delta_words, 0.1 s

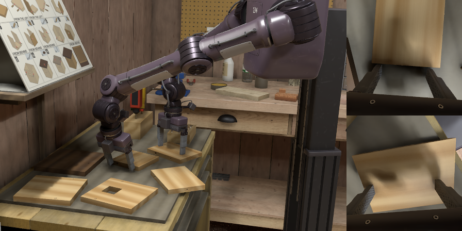R 6 555 1631, -2 100 -2, 67 0 -74, 109. L -161 565 1475, 18 94 28, 85 -1 -53, 80. Base. Camera 595, 1 26 97, 100 -2 0

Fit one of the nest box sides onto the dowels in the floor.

R right 33 down 10 near 18 cw 11 open 1 L right 0 tipaway 0 B500500500
